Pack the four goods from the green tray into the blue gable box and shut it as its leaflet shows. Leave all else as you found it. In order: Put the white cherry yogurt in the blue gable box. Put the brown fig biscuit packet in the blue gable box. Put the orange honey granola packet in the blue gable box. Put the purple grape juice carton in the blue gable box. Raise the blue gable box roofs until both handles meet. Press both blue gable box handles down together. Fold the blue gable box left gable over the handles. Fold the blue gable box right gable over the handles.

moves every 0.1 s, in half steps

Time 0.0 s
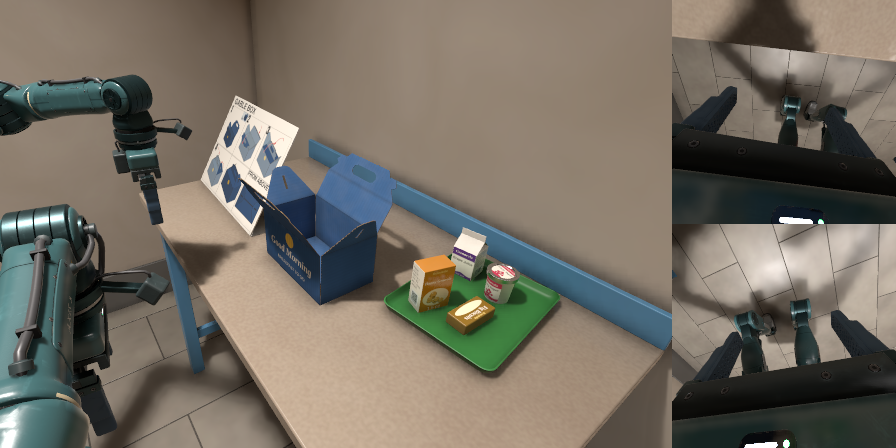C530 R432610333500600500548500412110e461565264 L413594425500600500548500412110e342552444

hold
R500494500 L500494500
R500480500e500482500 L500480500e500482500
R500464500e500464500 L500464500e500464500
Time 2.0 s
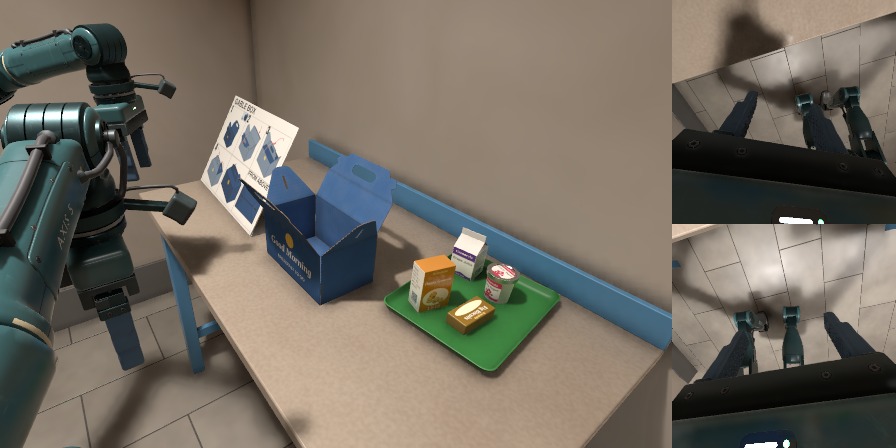C530 R445584333500600500559500419094e460548261 L411574424509600498509497400059e337539445

R541464497500488500500e492466487 L492480497499538492500
R544466497500488500500e493470490 L492482497499538492500
R544468497500488500500e493476493 L492482497499538492500
R544470497500488500500e492474494 L491482499497536493500
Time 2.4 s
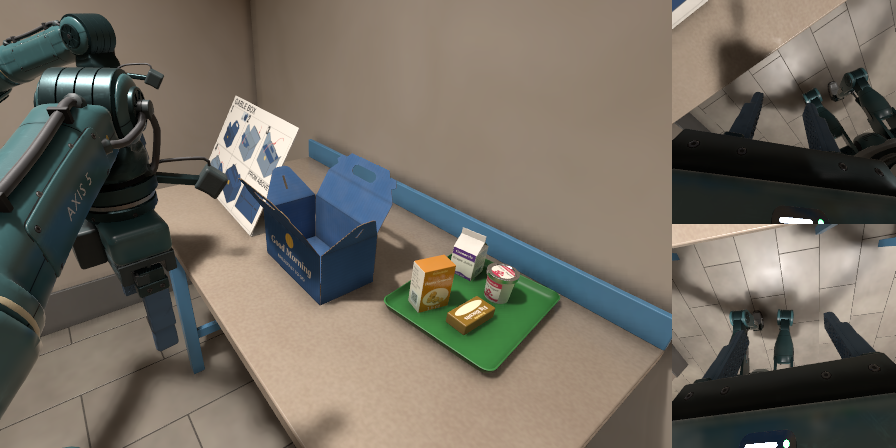C530 R454577332499600500566500425094e459542259 L409571424514599494481496402050e333540446

R546468498501488498500e492476497 L490480497497536493500
R547470496501488498500e493476500 L490480497497536493500
R547472496500488500500e493476503 L490482497499538492500
R548474498500488500500e494480505 L490482497499538492500
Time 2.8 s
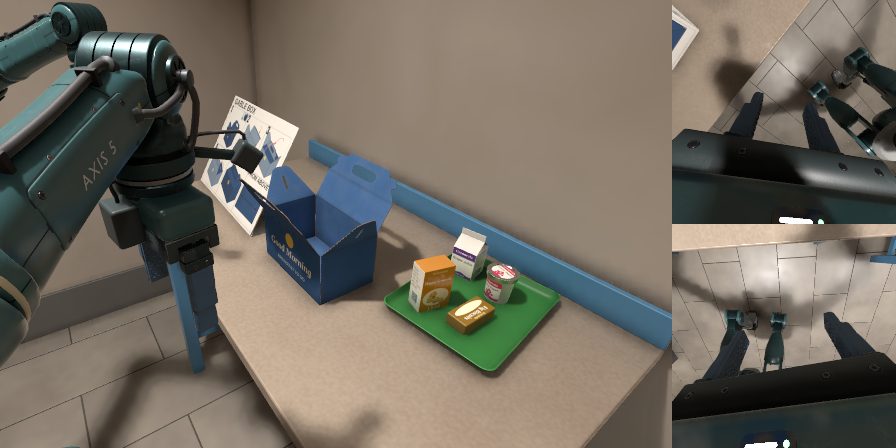C530 R464571332499600500573501431094e457537259 L407567423517598488455497411050e331541446

R548474498500488500500e493478507 L490484497496536492500
R550476496501488498500e493476507 L490482497496536492500
R551478497500488497500e496484509 L488482496496538495500
R551480497500488497500e500492514 L486482495496538495500
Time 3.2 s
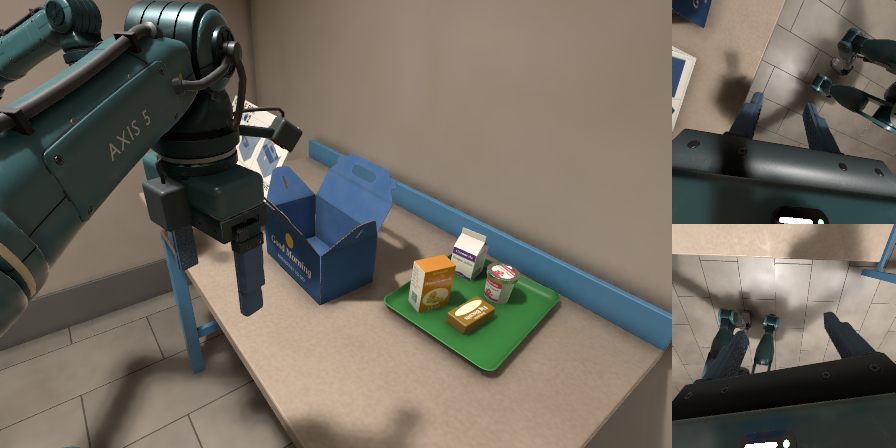C530 R474566331500600500578500438094e456533260 L404563423518597481432498426050e329542447

R551480497500488500500e500494517 L488484496495536494500
R551482497500488500500e496486517 L485484497495536494500
R551484497500488500500e493480520 L485484497495538494500
R552484495501488498500 L486484495495538494500
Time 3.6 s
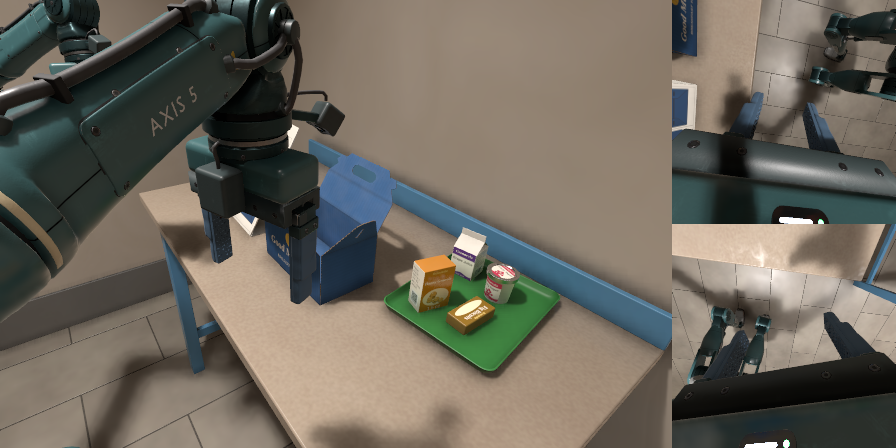C530 R485562331499600500584501445094e455531264 L402559422516595473415499447050e328543447

R550486496501490498500 L486486495495534494500
R531492498498494499500 L490490497498522496500
R510498500498498499500 L496496499498508499500
hold
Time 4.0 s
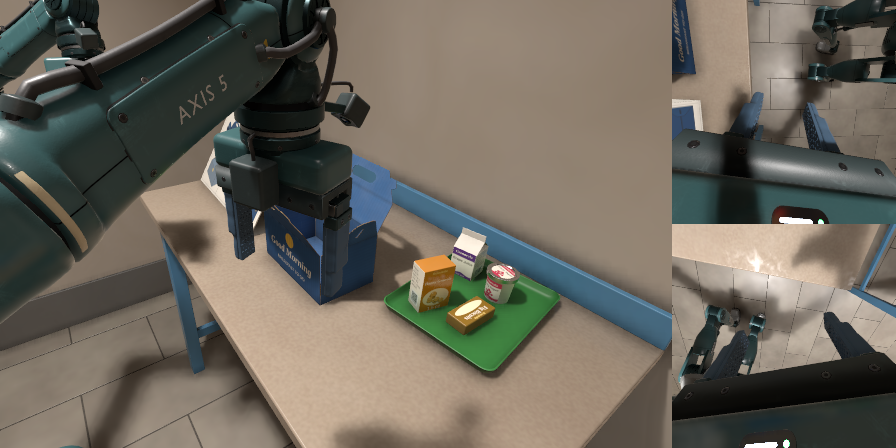C530 R490560330500600500586500449094e455530268 L400558421514594469409500459050e328543447

hold
hold
B505501502
B514502505
